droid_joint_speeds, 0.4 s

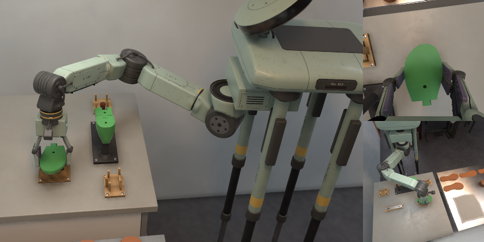R joints 30 104 -79 83 -72 96 -33, 772 155 64, 0 14 -99, 100 -2 0, 75. Torso joints 605. Base. Camera 584 1335 1072, -13 -80 -58, -99 9 9

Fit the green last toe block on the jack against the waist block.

[-0.02, 0.08, 0.05, -0.08, 0.06, 0.08, 0.00, 0.45, 0.000, 0.000, 0.000, 0.000]
